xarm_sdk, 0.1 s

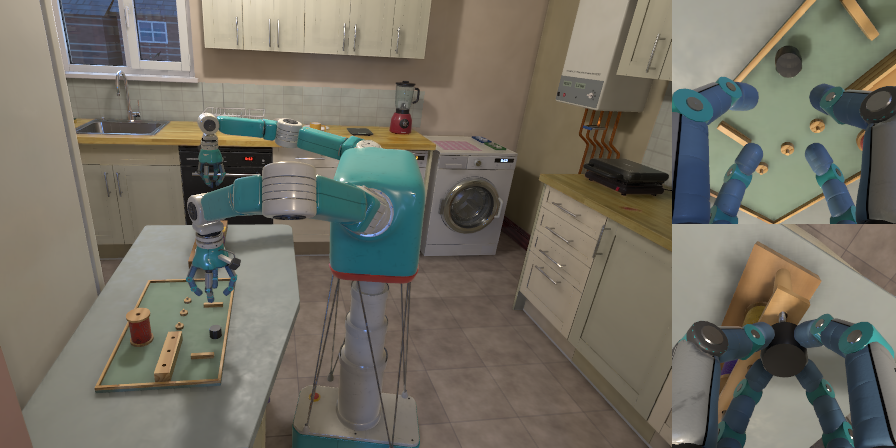R 612 -243 196, 0 0 -100, -100 5 0, 23, tips 0 -18 123, 18 0 122, 0 19 122, -19 0 122. L 387 374 132, 1 1 -100, -22 98 0, 48, tips 0 31 123, 30 0 123, 0 -30 123, -30 0 123. Base. Camera 37 1229 703, 7 -92 -39, -99 -9 5
right.set_servo_cartesian([611.7, -242.6, 195.7, 179.8, 0.2, -92.7])
right.set_gripper_position(156)
right.move_thumb(0.0, -17.6, 122.7)
right.move_index(18.2, 0.0, 122.2)
right.move_middle(0.0, 18.9, 122.4)
right.move_ring(-18.6, 0.0, 122.3)
left.set_servo_cartesian([386.9, 373.9, 132.3, 179.8, 0.5, -167.4])
left.set_gripper_position(321)
left.move_thumb(0.0, 30.6, 122.9)
left.move_index(30.4, 0.0, 123.3)
left.move_middle(0.0, -30.5, 123.3)
left.move_ring(-30.4, 0.0, 123.3)
base.move(0.0, 0.0, 0.0)

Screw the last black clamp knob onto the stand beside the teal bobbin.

right.set_servo_cartesian([613.1, -243.3, 191.5, 179.8, 0.2, -84.4])
right.set_gripper_position(55)
right.move_thumb(0.0, -6.1, 117.0)
right.move_index(5.3, -2.0, 116.3)
right.move_middle(2.0, 3.6, 115.3)
right.move_ring(-4.1, -2.0, 115.7)
left.set_servo_cartesian([386.6, 377.9, 102.2, 179.8, 0.5, -167.0])
left.set_gripper_position(322)
left.move_index(31.2, 0.0, 123.1)
left.move_middle(0.0, -31.2, 123.1)
left.move_ring(-31.2, 0.0, 123.1)
base.move(0.2, 0.0, 0.0)
